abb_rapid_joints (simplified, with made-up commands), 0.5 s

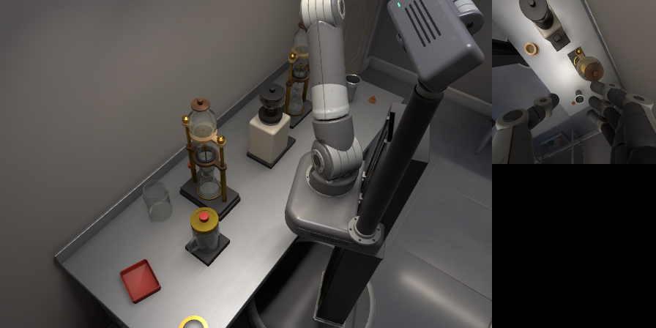R joints 50 32 -47 56 -18 122 -75, 216 -582 1358, 1 -3 -100, 57 -82 3, 54, tips 0 -40 176, 30 37 178, 0 38 178, -30 37 178. Torso joints 833. Base. Camera 93 788 2064, 18 -61 -77, -95 -30 1
MoveAbsJ [50.0,32.2,-47.4,56.1,-17.9,122.0,-74.8], v10, fine, tool0;
g_MoveTo 53.9;
Set_thumb [0.0,-39.5,175.7];
Set_index [30.3,37.4,177.8];
Set_middle [0.0,37.7,178.1];
Set_ring [-30.3,37.1,177.6];
Set_torso [832.8];
Set_base [0.0,0.0,0.0];

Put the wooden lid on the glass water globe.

MoveAbsJ [50.6,29.7,-47.7,58.5,-20.8,123.6,-77.8], v80, fine, tool0;
g_MoveTo 55.5;
Set_thumb [0.0,-40.6,175.3];
Set_index [30.3,37.1,177.7];
Set_middle [0.0,38.5,177.9];
Set_ring [-30.3,37.5,177.5];
Set_torso [831.9];
